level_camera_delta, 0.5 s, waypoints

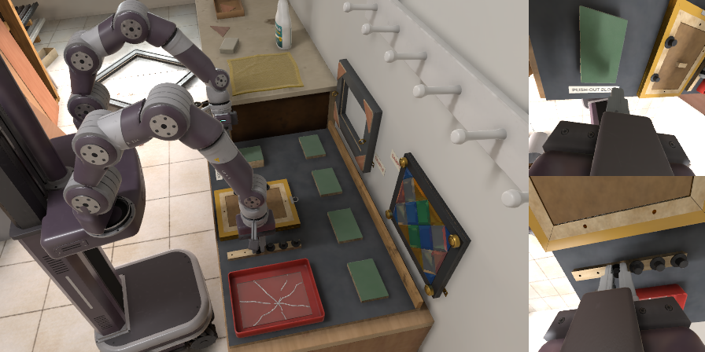R -64 880 607, -1 100 0, 98 1 17, 13. L -164 814 949, 5 95 -32, 17 -33 -93, 0. Base. Camera 923, -4 71 71, 100 5 0

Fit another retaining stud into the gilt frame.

R499477502500500499487 L500500500 B500500500
